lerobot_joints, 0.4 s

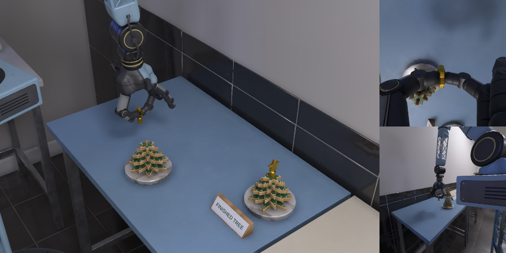R joints 35 31 6 140 -6 5 -19, 440 -202 126, 8 0 -100, 99 -9 8, 4, tips 0 -17 157, 30 106 171, 0 11 160, -30 101 173. Torso joints 627. Camera -445 -1141 971, 63 53 -57, 64 -77 -1
{"j1.pos": 34.7, "j2.pos": 31.3, "j3.pos": 5.6, "j4.pos": 139.9, "j5.pos": -6.0, "j6.pos": 4.7, "j7.pos": -18.7, "grip.pos": 3, "thumb_x.pos": 0.0, "thumb_y.pos": -16.6, "thumb_z.pos": 157.5, "index_x.pos": 30.3, "index_y.pos": 106.1, "index_z.pos": 171.4, "middle_x.pos": 0.0, "middle_y.pos": 10.6, "middle_z.pos": 159.8, "ring_x.pos": -30.3, "ring_y.pos": 101.0, "ring_z.pos": 173.0, "t1.pos": 626.8}

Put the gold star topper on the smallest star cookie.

{"j1.pos": 47.2, "j2.pos": 28.6, "j3.pos": 7.0, "j4.pos": 139.9, "j5.pos": -6.7, "j6.pos": 7.5, "j7.pos": -22.0, "grip.pos": 0, "thumb_x.pos": 0.0, "thumb_y.pos": -13.9, "thumb_z.pos": 156.2, "index_x.pos": 30.3, "index_y.pos": 111.5, "index_z.pos": 167.5, "middle_x.pos": 0.0, "middle_y.pos": 6.1, "middle_z.pos": 157.4, "ring_x.pos": -30.3, "ring_y.pos": 101.6, "ring_z.pos": 172.7, "t1.pos": 626.8}
